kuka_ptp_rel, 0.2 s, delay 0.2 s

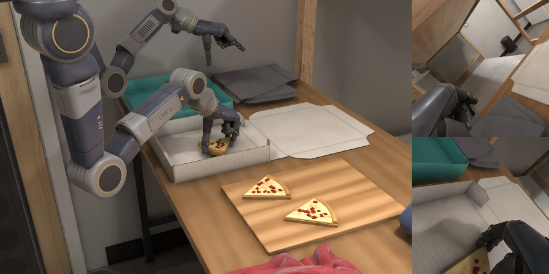R joints -18 8 -10 98 -1 -69 4, 452 -9 25, 1 0 -100, 91 42 1, 85, tips 15 -11 123, 25 87 126, 5 90 125, -10 41 60, -21 40 54. L joints 18 29 10 88 37 -74 -50, 600 301 159, 38 -8 -92, -84 39 -38, 72, tips 15 12 123, 16 -106 124, 6 -44 75, -10 -40 66, -21 -39 59. Torso joints 567. Base. Camera 48 -1061 621, 29 84 -46, 94 -35 -5

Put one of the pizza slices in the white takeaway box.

R: PTP_REL {A1 0.01, A2 0.01, A3 0.01, A4 -0.09, A5 0.02, A6 0.07, A7 -0.03}
R: GRIP(69.3)
R: SET_thumb({thumb_x -0.2, thumb_y -5.4, thumb_z -0.9})
R: SET_index({index_x 0.8, index_y 2.8, index_z 0.1})
R: SET_middle({middle_x -0.3, middle_y 2.8, middle_z 0.4})
R: SET_ring({ring_x 0.1, ring_y 0.8, ring_z -1.1})
R: SET_little({little_x -0.4, little_y 0.0, little_z -1.0})
L: GRIP(71.9)
